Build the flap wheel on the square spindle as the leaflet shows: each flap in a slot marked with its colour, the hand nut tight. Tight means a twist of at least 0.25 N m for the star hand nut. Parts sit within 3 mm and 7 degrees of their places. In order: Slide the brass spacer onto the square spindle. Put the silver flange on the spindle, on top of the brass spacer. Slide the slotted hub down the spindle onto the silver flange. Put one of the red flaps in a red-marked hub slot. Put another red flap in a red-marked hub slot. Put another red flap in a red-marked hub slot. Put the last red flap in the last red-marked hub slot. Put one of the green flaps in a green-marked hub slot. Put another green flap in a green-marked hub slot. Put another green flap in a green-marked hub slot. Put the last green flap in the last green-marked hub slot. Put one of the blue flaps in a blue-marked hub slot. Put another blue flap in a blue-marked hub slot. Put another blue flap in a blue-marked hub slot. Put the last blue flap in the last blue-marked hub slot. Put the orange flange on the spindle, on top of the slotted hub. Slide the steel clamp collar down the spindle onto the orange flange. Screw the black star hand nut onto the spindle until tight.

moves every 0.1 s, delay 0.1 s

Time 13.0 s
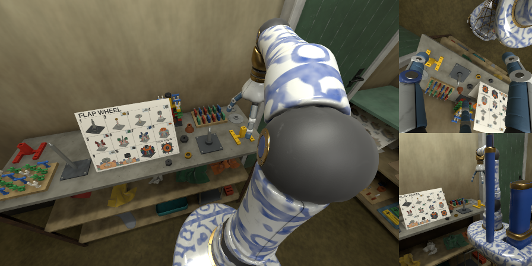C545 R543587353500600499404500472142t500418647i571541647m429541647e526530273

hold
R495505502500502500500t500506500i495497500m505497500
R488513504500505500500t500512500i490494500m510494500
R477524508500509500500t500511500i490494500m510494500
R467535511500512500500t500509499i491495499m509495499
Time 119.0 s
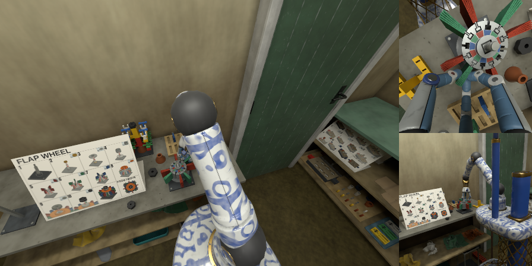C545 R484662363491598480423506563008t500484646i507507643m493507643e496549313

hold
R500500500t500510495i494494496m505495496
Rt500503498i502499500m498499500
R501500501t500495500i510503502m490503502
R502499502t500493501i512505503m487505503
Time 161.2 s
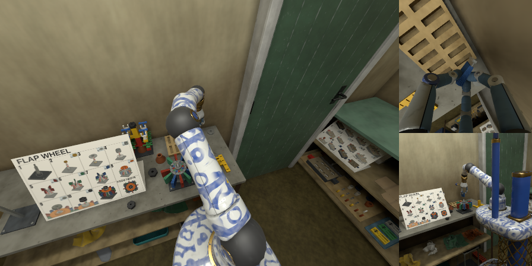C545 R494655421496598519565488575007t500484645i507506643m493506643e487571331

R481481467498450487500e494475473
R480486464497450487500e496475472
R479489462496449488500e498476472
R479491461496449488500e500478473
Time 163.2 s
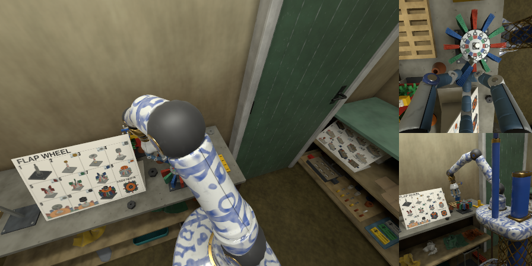C545 R457645353522598503478508403007t500484645i506507643m493507643e489544297

R501505500t500517491i488488490m512489491
hold
hold
hold
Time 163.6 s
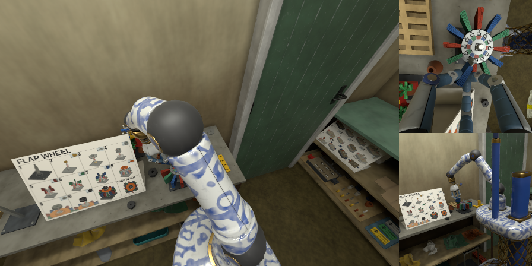C545 R457648353522598502484506402007t500484645i506507643m493507643e488545298

hold
R499504501500501499500
R499508502499502499500
R499508502
R500505501
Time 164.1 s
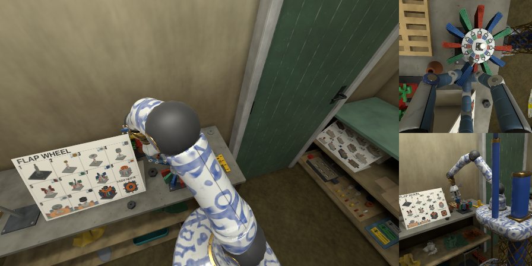C545 R457650354523597501482505402007t500484645i507507643m493507643e487546299

R500506500
R501507499m511488491
R501505500
hold
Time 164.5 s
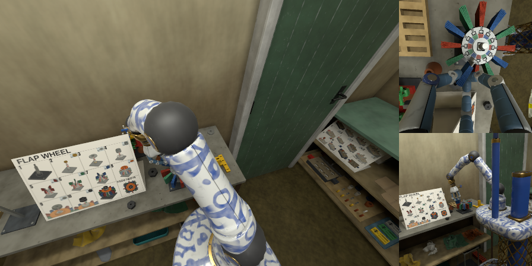C545 R457653354523597501482505402007t500484645i506507643m493507643e486547300

hold
R500508500
R500517499500499500500
R500521499
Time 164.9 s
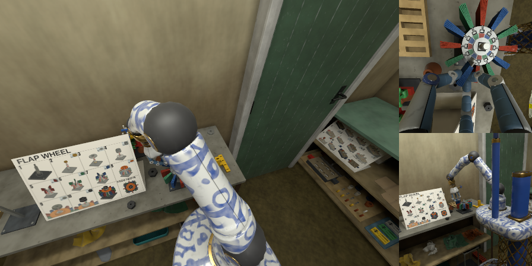C545 R457655354523597501482505402007t500484645i506507643m493507643e485547301

R500519500
R500514500
R500508500
R500503500
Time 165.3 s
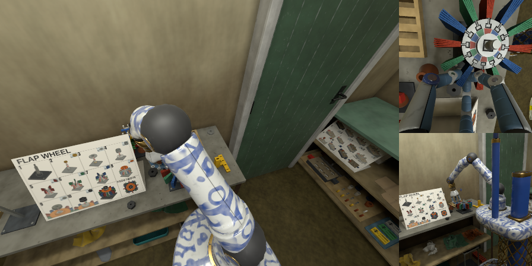C545 R457662354523597501483505402007t500484645i506507643m493507643e483550303

hold
hold
Rt500513494i491491494m508492494
Rt500504498i497497498m503497498
R499499500t500499500i501500500m499500500
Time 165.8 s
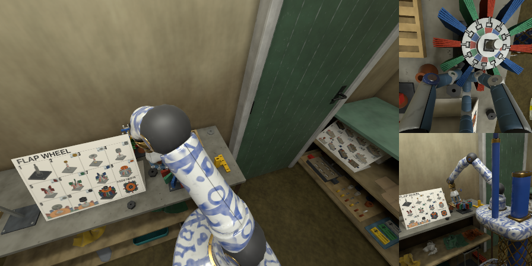C545 R457663354523597501483505402007t500484646i506507643m493507643e482550303

R498499501t500499500i501501500m499501500
R497498501t500499500i501501500m498501500
R496496501t500498500i502501500m498501500
R497491501500499500500t500496500i506502500m494502501
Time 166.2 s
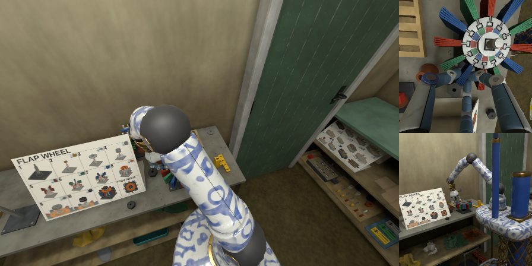C545 R456662354523597501483505402012t500482646i509508644m492508643e482551303

R498487501t500495500i509503502m491503502
R499485501i508503502m491502502
R500483501500501500500i507502502m493502502e504494493
R502475505501504502500t500494500i509504501m491504501e508492492
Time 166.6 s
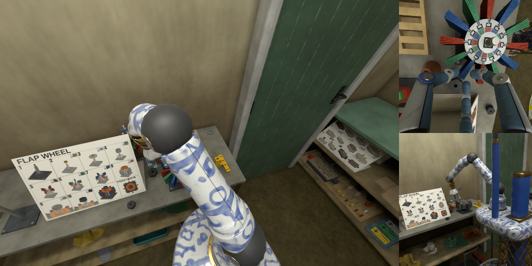C545 R455658354522597502483505402025t500477646i516511645m484511645e484549302

R503466511501507503500t500488500i513506501m488507501
R506460524502511504500t500485500i514508501m486508501
R508458536502514505500
R509457542502515506500
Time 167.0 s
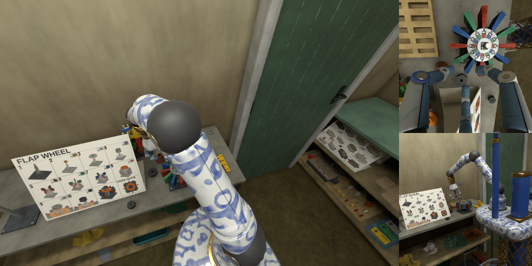C545 R456644360519598502474507404050t500466646i528516647m472517646e488546300

R510457545501516506500m497501500
R511457546501516507500
R511459546501516507500i501500500
R510460545501516506500
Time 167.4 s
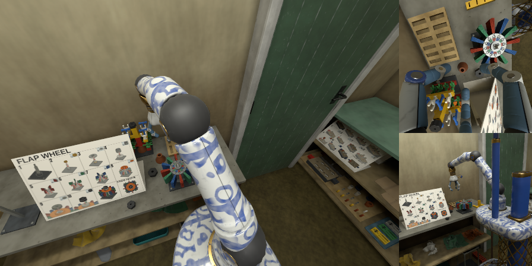C545 R460626378510599501452505412063t500460646i534520647m466520647e492547307

R509462543500515506500
R508471534500512505500
R506480524500510504500
R503489512
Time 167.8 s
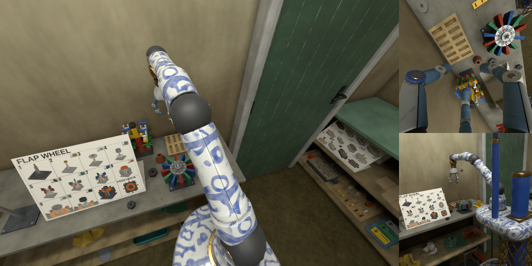C545 R464611394502600500434501424063t500460646i534520647m466520647e494554319

R501497505500502501500
hold
hold
hold
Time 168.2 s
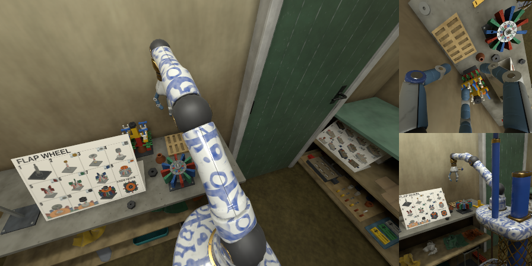C545 R465608398500600500431500428063t500460646i534520647m466520647e494557323

B500503500
B500509500
B501517500
B501524500
B502531500
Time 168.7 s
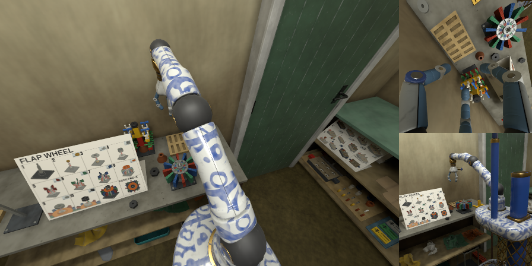C545 R465608398500600500431500428063t500460646i534520647m466520647e494557323

B502537500
B502542500
B502546500
B502550499
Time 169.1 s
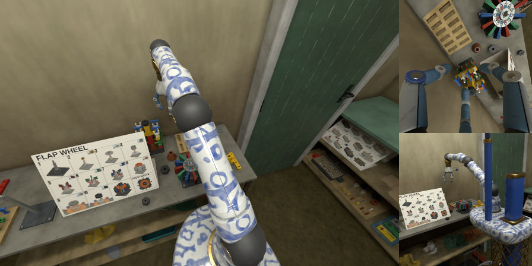C545 R465608398500600500431500428063t500460646i534520647m466520647e494557323

B502554499
B503556500
B503557500
B503556500
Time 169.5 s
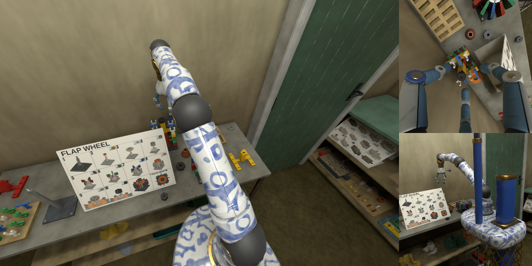C545 R465608398500600500431500428063t500460646i534520647m466520647e494557323

B503556499
R500499500 B503554500
B502551500
B502547500
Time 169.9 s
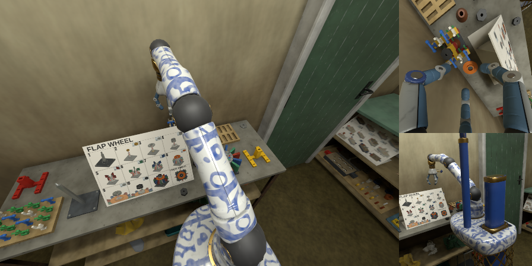C545 R465608398500600500431500428063t500460646i534520647m466520647e494557323

B502543499
B502538500
B501532500
B501526500
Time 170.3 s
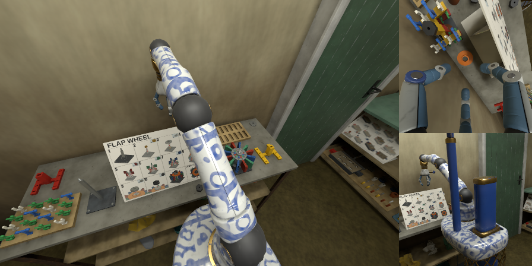C545 R465608398500600500431500428063t500460646i534520647m466520647e495557323

B501519500
B501512500
hold
hold
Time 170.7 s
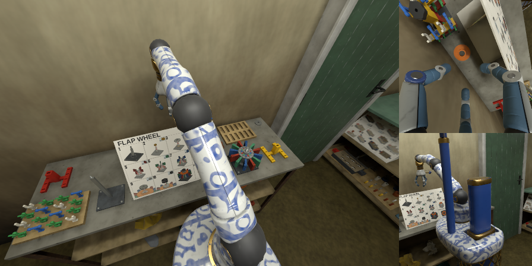C545 R465608398500600500431500428063t500460646i534520647m466520647e495557323

R500501500
R497510502
R494521505
R490535509499500500500
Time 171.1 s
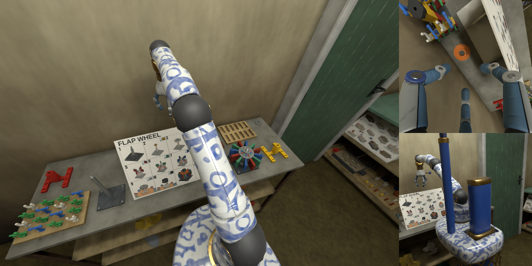C545 R464610398500600500431500428063t500460646i534520647m466520647e494558323

R487546512
R487554512
R489558510500500500500
R492559507
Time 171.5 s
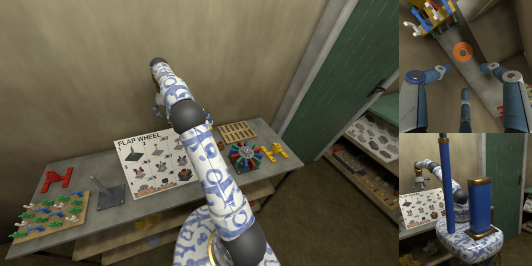C545 R460628402500600498431499428063t500460646i534520647m466520647e491565328

R494560505500500500500
R497560502
R499558500500500500500e492518507
R500550500e492517506
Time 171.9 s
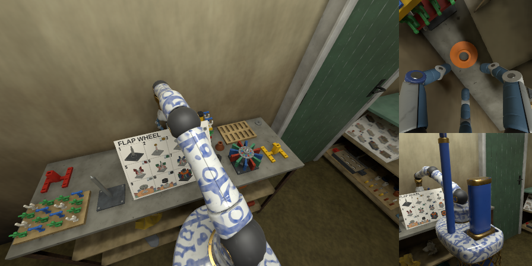C545 R457653404500600497431498428063t500460646i534520647m466520647e487574332

R500540500e494515505
R501525500
R501513500
R500505500
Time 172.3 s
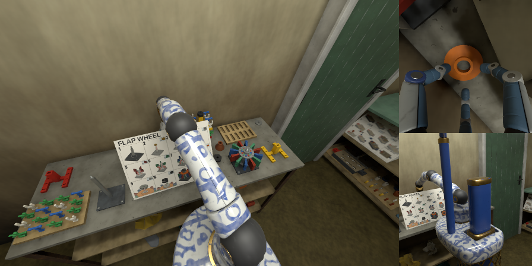C545 R457670404501600497431498428063t500460646i534520647m466520647e485580335

hold
hold
hold
R502511500t500502500i497499500m502499500
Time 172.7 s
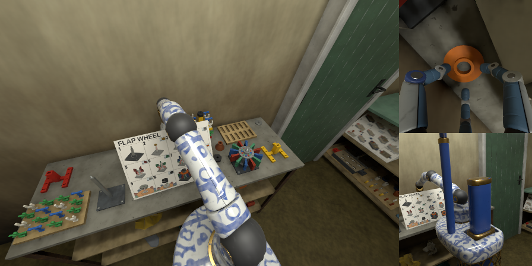C545 R457672404500600498431498428063t500460646i534520647m466520647e485580335

R503521501t500503500i495497499m504498499
R502521501t500513497i483490495m517491495
R500513501t500501500i499499500m501499500
R500509500t500510498i489493497m512493497
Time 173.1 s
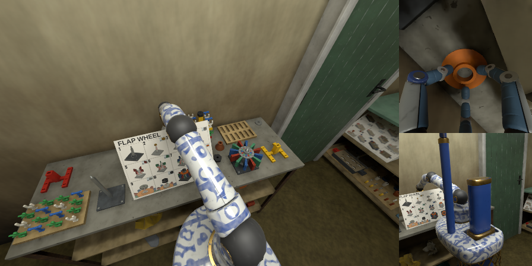C545 R458679405500600497431498428044t500468645i525514645m475515644e485583336

R500507500t500496502i507504502m493504503
R501505500t500496501i506504501m493504502
R501504500499500500500t500502500i497498500m502499501
R500503500t500515495i479488492m520488492
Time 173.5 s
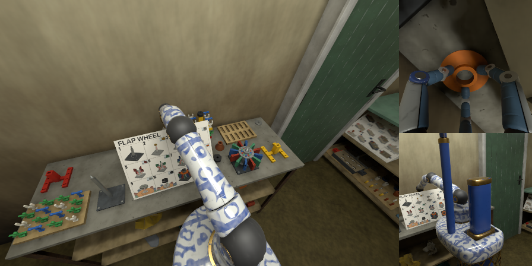C545 R458681405500600498431499428051t500467646i529517646m471517646e485585337

Rt500526489i467481482m533481482
Rt500528487i466480478m535480478
Rt500527488i467481479m534481479
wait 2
R500495499
